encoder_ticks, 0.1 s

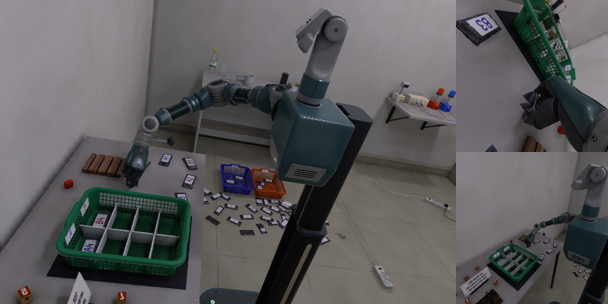R joints 64 52 -91 83 116 -43 -94, 550 -165 28, 30 4 -95, -15 99 0, 20, tips 15 23 125, 15 73 126, 7 43 71, -10 41 64, -21 39 58. Torso joints 765. Base. Camera 371 823 784, -13 -86 -49, -98 4 21
2782,2636,1015,2990,3365,1557,977,20,15,23,125,15,73,126,7,43,71,-10,41,64,-21,39,58,765,0,0,2048

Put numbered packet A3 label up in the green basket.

2842,2663,992,3040,3363,1542,1027,17,15,25,124,15,71,125,6,43,72,-10,41,64,-21,39,58,765,0,0,2048
